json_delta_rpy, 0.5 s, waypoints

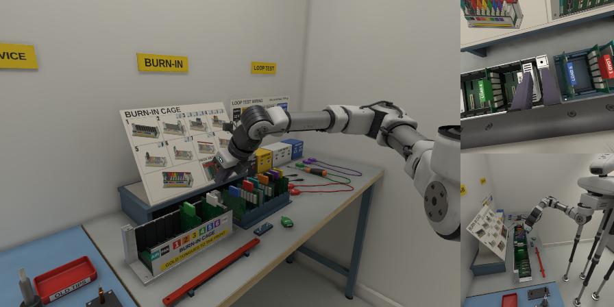R 768 12 1024, 57 -1 -82, -2 -100 0, 15. Base. Camera 272 482 1311, 67 -68 -29, -71 -70 1

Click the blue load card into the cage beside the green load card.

{"arm": {"position": {"x": -1.2, "y": -57.5, "z": -18.5}, "rotation": {"roll": -0.1, "pitch": 0.4, "yaw": 0.0}}}
